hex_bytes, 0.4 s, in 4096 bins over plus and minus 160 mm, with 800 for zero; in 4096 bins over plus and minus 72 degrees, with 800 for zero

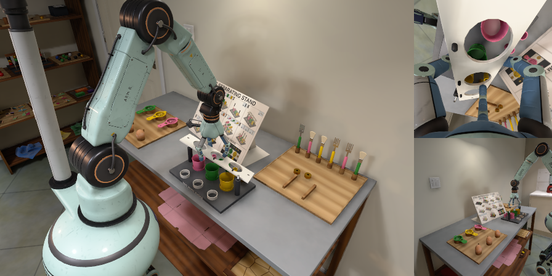R 5 645 867, 0 100 0, 74 0 68, 85, tips 0 -57 146, 37 25 147, -43 25 148. Base. Camera 1596, -1 55 83, 100 2 0

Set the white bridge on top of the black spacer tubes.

8187CA81F7D97E87F1818800800800800800800800800800800800800
